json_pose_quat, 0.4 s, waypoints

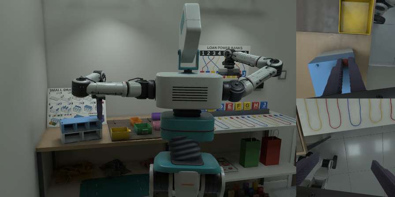R 419 -301 1138, 0 0 -100, 0 -100 0, 128. L 249 518 1001, 1 0 -100, -89 -46 -1, 14. Base. Camera -1283 133 1416, 98 5 -19, 6 -100 1
{"right": {"position": [0.419, -0.301, 1.138], "rotation": [0.000, -1.000, 0.000, 0.000], "gripper": 0.128}, "left": {"position": [0.249, 0.518, 1.001], "rotation": [0.001, -0.855, 0.519, -0.006], "gripper": 0.014}, "base": [0.000, 0.000, 0.000]}

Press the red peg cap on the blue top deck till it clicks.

{"right": {"position": [0.420, -0.300, 1.138]}, "left": {"position": [0.249, 0.519, 1.000], "rotation": [0.000, -0.855, 0.519, -0.004], "gripper": 0.029}}
